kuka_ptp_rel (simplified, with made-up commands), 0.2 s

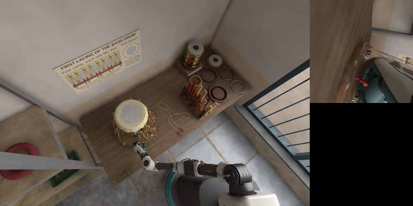R joints 22 8 40 -72 -53 37, 495 -458 51, -25 -83 -50, 96 -28 0, 2, tips 18 34 106, 18 57 108, 6 45 63, -10 43 56, -22 41 51. Torso joints 400. Base. Camera 437 -241 1405, -6 -38 -92, -100 7 3

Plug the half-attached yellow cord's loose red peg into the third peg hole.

PTP_REL {A1 -0.32, A2 1.27, A3 -0.50, A4 0.07, A5 0.85, A6 0.38}
GRIP(0.0)
